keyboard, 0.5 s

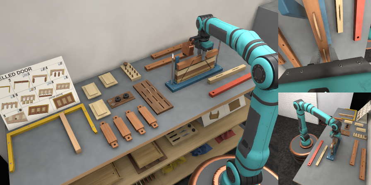R 323 757 1158, 0 100 0, 47 0 -88, 26. Base. Camera 915, -5 66 75, 100 8 0

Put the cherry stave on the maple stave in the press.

> a2 f10 w4 x26
